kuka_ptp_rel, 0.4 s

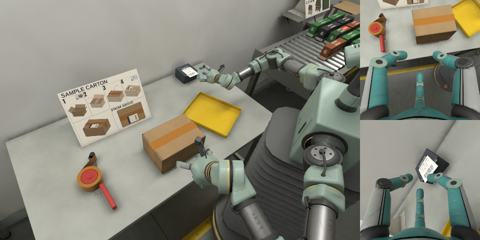R joints 71 49 -104 89 15 -76 -45, 683 -420 140, 86 -41 -30, -27 13 -95, 36, tips 0 -26 147, 22 13 147, -22 13 147. L joints 65 95 -48 129 122 -73 141, 403 359 349, 53 -37 -77, -19 -93 32, 62, tips 0 39 146, 33 -19 147, -33 -20 147. Torso joints 401. Base. Camera 292 747 1015, 27 -61 -74, -89 -46 6

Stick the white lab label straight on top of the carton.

R: PTP_REL {A1 -3.12, A2 -3.91, A3 -1.17, A4 -10.57, A5 -5.31, A6 7.76, A7 1.79}
R: GRIP(36.2)
L: PTP_REL {A1 -0.01, A2 -0.06, A3 0.01, A4 -0.04, A5 -0.01, A6 -0.05, A7 0.04}
L: GRIP(61.7)
